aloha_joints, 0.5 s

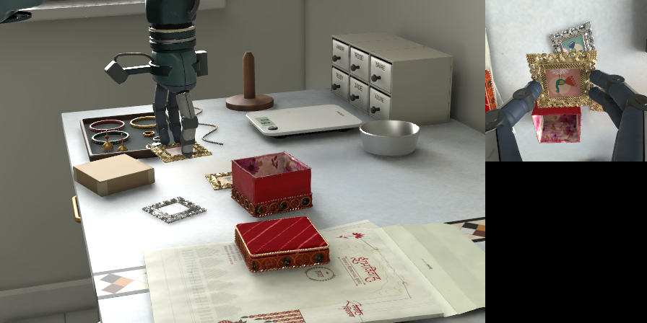R joints 12 -49 39 128 1 13 -63, 406 133 106, 0 1 -100, -16 99 1, 46, tips 0 -31 122, 10 29 123, -10 29 123. Torso joints 726. Camera 236 -855 416, 24 92 -33, 96 -26 -3
[0.202, -0.854, 0.676, 2.227, 0.023, 0.230, -1.099, 0.43, 0.000, -0.031, 0.122, 0.010, 0.029, 0.123, -0.010, 0.029, 0.123, 0.726]

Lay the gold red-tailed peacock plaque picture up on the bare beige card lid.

[-0.041, -0.928, 0.734, 2.142, 0.044, 0.255, -0.947, 0.29, 0.000, -0.012, 0.117, 0.010, 0.014, 0.119, -0.010, 0.014, 0.119, 0.726]
